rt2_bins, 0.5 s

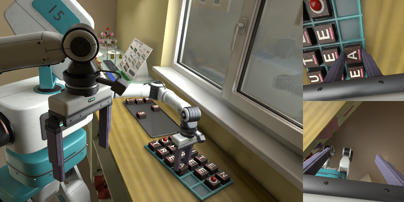R 401 -183 369, 0 0 -100, 0 -100 0, 128. L 486 319 43, 0 0 -100, -42 -91 0, 45. Base. Camera 717 -503 726, -41 81 -42, 87 49 10

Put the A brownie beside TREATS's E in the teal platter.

0 128 128 128 128 128 128 0 128 128 122 127 127 128 153 128 128 128
